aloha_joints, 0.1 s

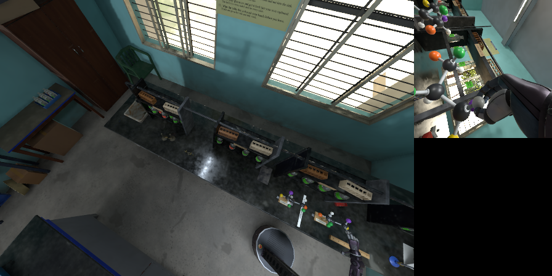R joints -7 15 -14 120 33 -18 -48, 482 -70 239, 87 9 -49, 34 62 71, 15, tips 12 26 104, 21 55 105, 5 53 104, -9 36 47, -18 35 43. Torso joints 873. Base. Camera 65 1115 1694, 32 22 -92, 54 -84 -1
[-0.114, 0.262, -0.238, 2.096, 0.572, -0.319, -0.846, 0.19, 0.012, 0.026, 0.104, 0.021, 0.055, 0.105, 0.005, 0.053, 0.104, -0.009, 0.036, 0.047, -0.018, 0.035, 0.043, 0.873, 0.000, 0.000, 0.000]

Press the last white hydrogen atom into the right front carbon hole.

[-0.082, 0.266, -0.254, 2.041, 0.580, -0.297, -0.850, 0.01, 0.016, 0.054, 0.091, 0.017, 0.036, 0.098, 0.005, 0.041, 0.099, -0.009, 0.036, 0.047, -0.018, 0.035, 0.043, 0.872, 0.000, 0.000, 0.000]
